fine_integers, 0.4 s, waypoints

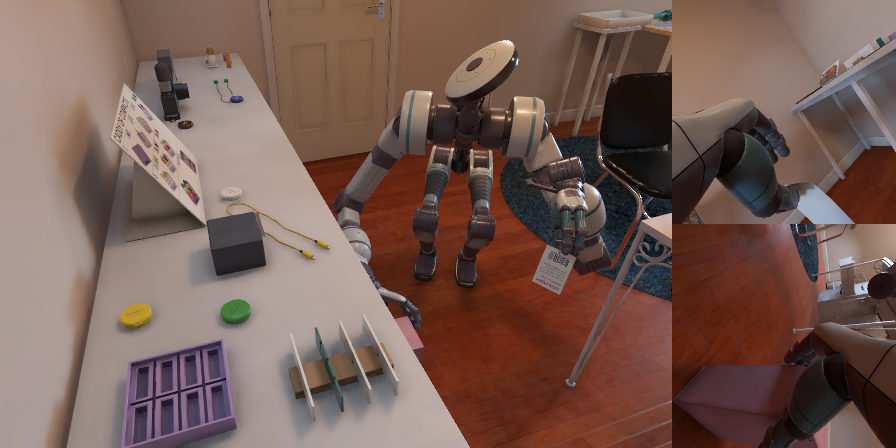R 625 -151 194, 58 34 -74, -51 86 0, 116, tips 21 -10 153, 30 126 155, 6 126 154. L 772 265 753, 64 3 -77, -77 -3 -64, 43, tips 21 -26 153, 30 -90 154, 6 -90 154. Base. Camera 1784 -44 1448, -79 -23 -56, -26 96 -2
62461,-15076,19446,-6394,23378,2387,11594,2149,-1009,15299,2990,12633,15469,568,12618,15435,77201,26510,75287,-18476,17761,-6353,4345,2137,-2584,15289,2964,-8968,15437,592,-8971,15410,0,0,0

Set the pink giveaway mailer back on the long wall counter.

62568,-14933,19273,-6391,23389,2376,11167,2149,-659,15299,2993,12489,15473,568,12268,15435,77207,26509,75276,-18475,17765,-6359,4312,2130,-2582,15283,2961,-8919,15435,595,-8922,15406,4,-6,-4
